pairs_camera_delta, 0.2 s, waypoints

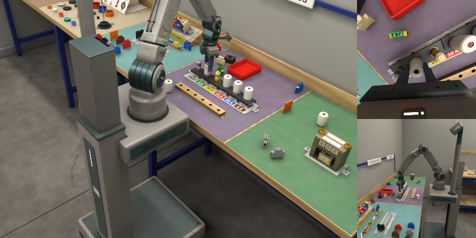R 144 -252 1757, -1 79 62, 29 59 -75, 36. Base. Camera 968, 3 -79 -62

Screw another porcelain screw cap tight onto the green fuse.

position x=-1 y=+3 z=+1 rotation rx=-0.2 ry=+23.6 rz=+19.2 grip=-10 | base forward=+0 left=+0 turn_left=+0.0
